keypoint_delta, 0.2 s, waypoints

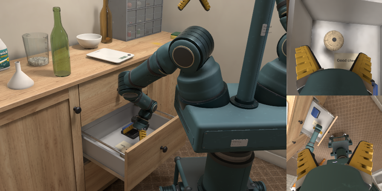R 240 208 1363, 0 100 0, 99 0 11, 87. L -21 847 1235, -39 83 -40, -72 0 69, 87. Camera 957, 2 43 90, 100 -4 0

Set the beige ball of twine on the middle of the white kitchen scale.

R500500500 L497508498500500500501501501
